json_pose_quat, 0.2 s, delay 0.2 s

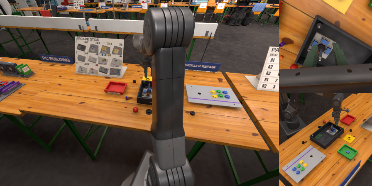R 528 278 135, 1 1 -100, 77 -64 0, 34. Base. Camera -94 39 569, 67 33 -67, 45 -90 0
{"arm": {"position": [0.528, 0.278, 0.135], "rotation": [0.001, -0.905, -0.426, -0.005], "gripper": 0.034}, "base": [0.000, 0.000, 0.000]}

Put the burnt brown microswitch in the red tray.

{"arm": {"position": [0.460, 0.248, 0.141], "rotation": [0.000, -0.989, -0.149, -0.002]}}
